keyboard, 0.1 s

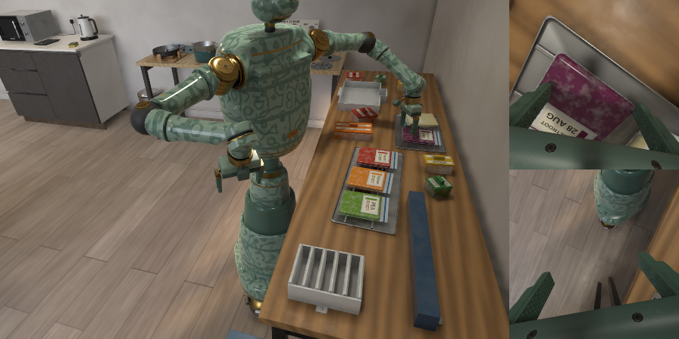R -80 608 842, -10 94 33, 96 0 30, 110. L 685 781 1477, 1 100 -8, -7 8 99, 106. Base. Camera 1702, -3 55 83, 100 6 0

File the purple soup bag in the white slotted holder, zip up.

L> a1 f7
